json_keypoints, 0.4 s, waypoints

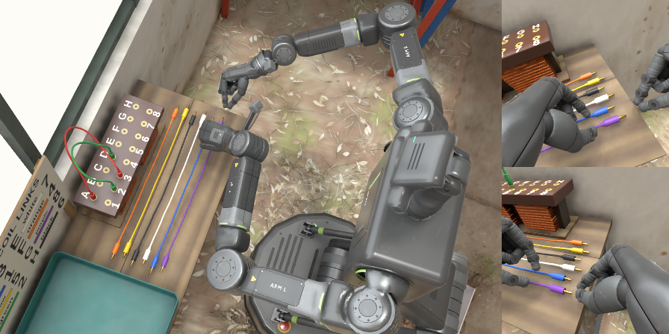R 487 -275 42, -1 67 -74, 100 2 0, 0, tips 15 40 124, 17 51 126, 6 44 69, -10 41 61, -22 40 55. L 484 -177 56, 0 -37 -93, -100 -1 0, 6, tips 15 -32 124, 15 -63 126, 6 -44 74, -10 -40 66, -22 -39 60. Base. Camera 341 439 1509, 1 -35 -94, -94 -32 10
{"right": {"points": [488.6, -355.3, 130.8, 477.0, -274.8, 42.1, 497.0, -274.4, 42.1], "thumb": [14.9, 39.9, 123.9], "index": [17.3, 51.2, 125.6], "middle": [6.1, 43.8, 68.6], "ring": [-10.0, 41.2, 60.8], "little": [-21.8, 40.2, 55.1]}, "left": {"points": [483.7, -132.5, 167.8, 470.5, -177.4, 56.5, 496.8, -177.1, 56.4], "thumb": [14.9, -32.1, 124.2], "index": [15.1, -63.3, 126.0], "middle": [6.2, -43.7, 74.1], "ring": [-9.7, -40.1, 65.9], "little": [-21.5, -39.3, 59.5]}, "base": [0.0, 0.0, 0.000]}

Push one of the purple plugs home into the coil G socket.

{"right": {"points": [486.8, -328.0, 106.0, 478.0, -247.3, 17.1, 498.0, -247.6, 17.0], "thumb": [14.8, 42.8, 122.9], "index": [17.3, 48.2, 124.5], "middle": [6.1, 43.9, 68.9], "ring": [-10.1, 41.2, 60.9], "little": [-21.4, 40.2, 55.4]}, "left": {"points": [489.2, -152.6, 137.1, 475.1, -197.2, 25.8, 501.1, -197.7, 25.8], "thumb": [14.6, -32.5, 124.6], "index": [14.9, -63.3, 126.0], "middle": [6.6, -43.6, 74.0], "ring": [-9.8, -40.1, 66.0], "little": [-21.4, -39.3, 59.6]}, "base": [0.1, 0.0, -0.001]}
